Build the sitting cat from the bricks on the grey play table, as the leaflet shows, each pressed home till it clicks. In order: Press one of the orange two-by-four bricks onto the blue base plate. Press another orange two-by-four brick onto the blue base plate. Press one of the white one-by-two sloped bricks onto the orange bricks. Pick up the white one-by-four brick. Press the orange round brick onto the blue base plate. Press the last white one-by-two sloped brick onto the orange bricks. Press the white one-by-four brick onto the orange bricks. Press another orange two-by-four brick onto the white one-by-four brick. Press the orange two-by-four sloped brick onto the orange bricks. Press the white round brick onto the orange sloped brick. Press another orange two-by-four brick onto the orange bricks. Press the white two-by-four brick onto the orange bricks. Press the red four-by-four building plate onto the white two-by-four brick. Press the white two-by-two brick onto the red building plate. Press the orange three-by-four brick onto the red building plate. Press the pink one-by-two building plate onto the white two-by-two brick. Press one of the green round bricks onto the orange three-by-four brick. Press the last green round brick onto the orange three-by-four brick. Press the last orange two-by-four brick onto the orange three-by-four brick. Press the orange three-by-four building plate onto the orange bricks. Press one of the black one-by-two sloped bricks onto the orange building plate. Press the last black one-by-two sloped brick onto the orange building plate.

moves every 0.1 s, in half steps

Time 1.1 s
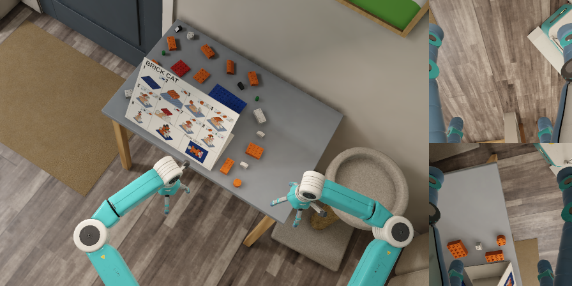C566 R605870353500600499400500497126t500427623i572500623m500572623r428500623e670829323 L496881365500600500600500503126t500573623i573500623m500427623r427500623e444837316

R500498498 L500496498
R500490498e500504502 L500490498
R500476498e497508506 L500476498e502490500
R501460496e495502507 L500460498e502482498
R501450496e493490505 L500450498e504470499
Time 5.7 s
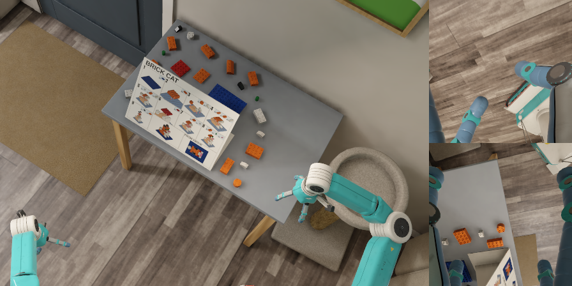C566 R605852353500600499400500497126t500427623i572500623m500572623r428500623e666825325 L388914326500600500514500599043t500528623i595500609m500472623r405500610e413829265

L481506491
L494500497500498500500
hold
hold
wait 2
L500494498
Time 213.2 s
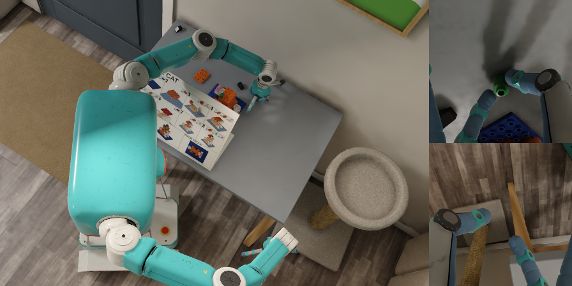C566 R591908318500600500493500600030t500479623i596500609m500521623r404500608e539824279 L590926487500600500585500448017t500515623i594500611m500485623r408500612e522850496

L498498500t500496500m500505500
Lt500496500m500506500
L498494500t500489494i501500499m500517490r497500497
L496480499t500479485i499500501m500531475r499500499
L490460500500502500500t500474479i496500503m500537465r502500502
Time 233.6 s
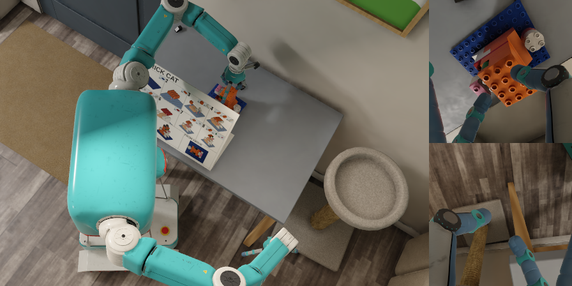C566 R591908318500600500493500600030t500479623i596500609m500521623r404500608e539824279 L559894484502600499593497463030t500522623i593500612m500479623r407500612e495826519

L535514547502432502500t500498500i504500496m500502500r496500497
L535532547502432502500t500497499i503500497m500505498r497500497
L533544544500434502500t500501501i502500498m500498501r497500497e522518490
L531552544500436500500r498500498e524524488
L531556544500438500500i502500498
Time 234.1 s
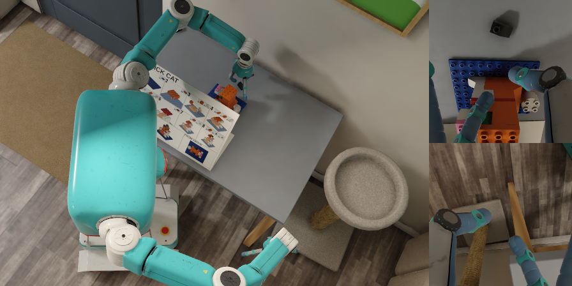C566 R591908318500600500493500600030t500479623i596500609m500521623r404500608e539824279 L567904495501600500598499519025t500520623i592500612m500481623r405500609e500831517

L528556539500442500500i504500496
L525548535500448500500
L516536523500466500500
L506526511502484500500
L501512504
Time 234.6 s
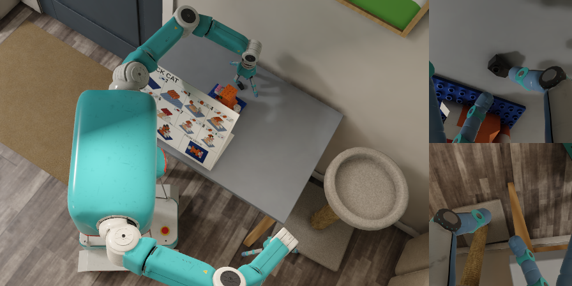C566 R591908318500600500493500600030t500479623i596500609m500521623r404500608e539824279 L573916503500600500583500555027t500520623i592500612m500480623r404500608e505839513

L500504500500498498500
hold
hold
hold
L498506500
L496516497
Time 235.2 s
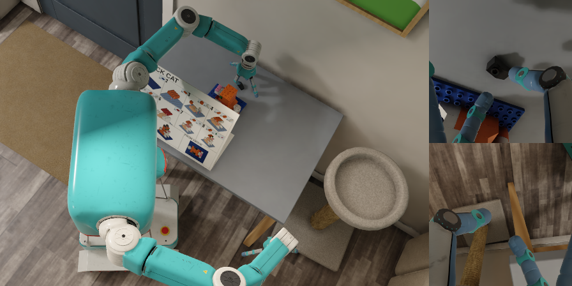C566 R591908318500600500493500600030t500479623i596500609m500521623r404500608e539824279 L573918503501600500583500556027t500520623i592500612m500480623r404500608e505840513

L496528497
L496534497500498500500t500496500m500504500
L496530497t500495500m500505500
L498520500t500495500
L498510502t500495500m500505500
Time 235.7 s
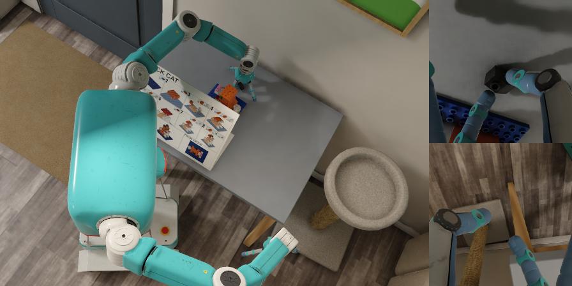C566 R591908318500600500493500600030t500479623i596500609m500521623r404500608e539824279 L573925502500600500582500557020t500517623i592500612m500483623r404500608e506844512

Lt500495500m500505500
Lt500495500m500505500
Lt500499499m500502499
L500494500t500488492i503500497m500518489r502500502
L500480498t500477484i501500500m500531475r505500504
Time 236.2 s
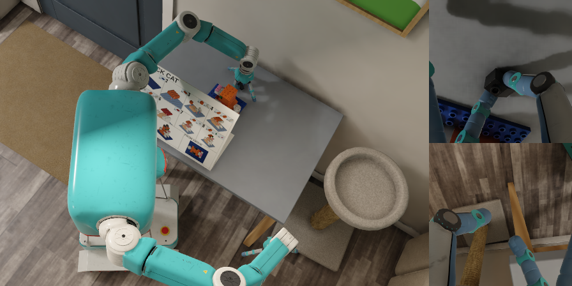C566 R591908318500600500493500600030t500479623i596500609m500521623r404500608e539824279 L573926502500600500582500557012t500512623i592500612m500487623r404500609e507844512

L498462498500506500500t500472478i498500502m500537465
L495442495500524500500t500472477i496500503m500538464r505500504
L491428490500544500500i495500504r505500504
L489422484500560500500i495500504r505500504
L489420482500568500500t500473478i496500503r506500504
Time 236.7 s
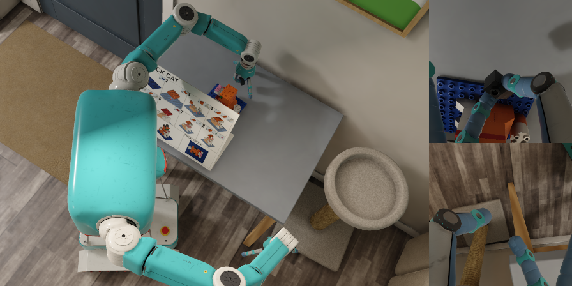C566 R591908318500600500493500600030t500479623i596500609m500521623r404500608e539824279 L571911500500600500596500529009t500510622i588500616m500488622r411500615e504836515

L489422482500572500500r506500504
L487426482500574500500r506500504
L485444481500578500500r506500503
L485464479500584500500
L485480479500588500500
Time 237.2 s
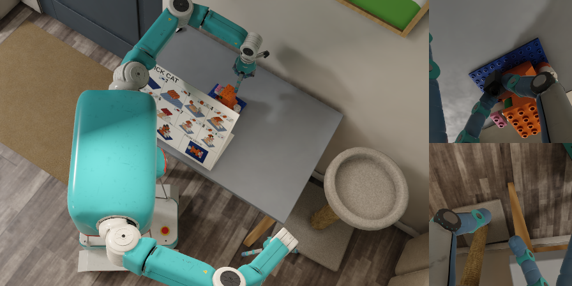C566 R591908318500600500493500600030t500479623i596500609m500521623r404500608e539824279 L568895495501600500591500458009t500510622i585500618m500488622r420500620e500829517

L485486479500590500500r504500502
L485490479500590500500
L486490477500590500500e500492502
L486490477500590500500e498492500
L486490477500590500500e498492500
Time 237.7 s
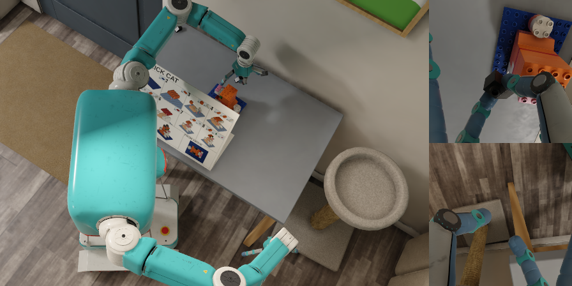C566 R591908318500600500493500600030t500479623i596500609m500521623r404500608e539824279 L565892489500600500527500404009t500510622i585500618m500488622r424500622e499827517

L485490479500590500500
L485490479500588500500
L485496479500584500500
L487502482500574500500
L492514488500548500500
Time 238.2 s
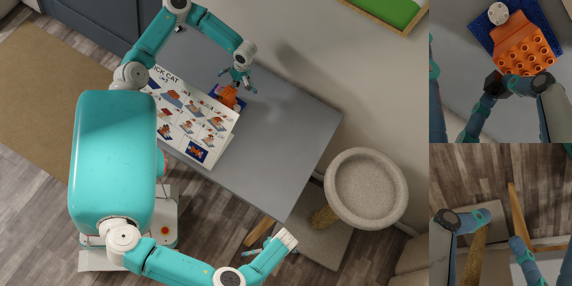C566 R591908318500600500493500600030t500479623i596500609m500521623r404500608e539824279 L561892483500600500450500414009t500510622i585500618m500488622r424500622e499827517

L495524495500522500500
L496518497
L498506500
hold
hold
hold
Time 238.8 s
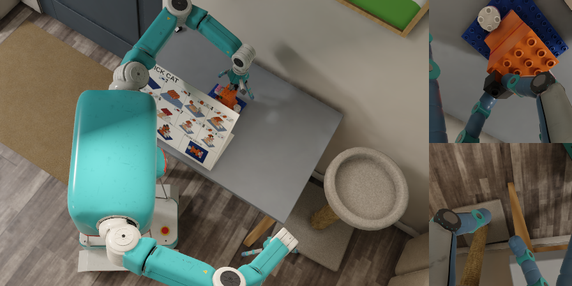C566 R591908318500600500493500600030t500479623i596500609m500521623r404500608e539824279 L561896483500600500441500419009t500510622i585500618m500488622r424500622e499828517

L498498498500502500500
L499500496
L498502498
L498504500
L498506500
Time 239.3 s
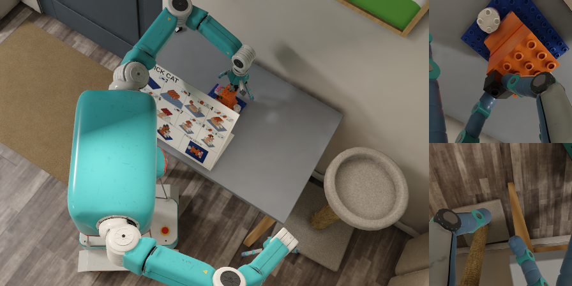C566 R591908318500600500493500600030t500479623i596500609m500521623r404500608e539824279 L561896482500600500441500420009t500510622i585500618m500488622r424500622e499829517

L498506500
hold
hold
L498506500
L498512500
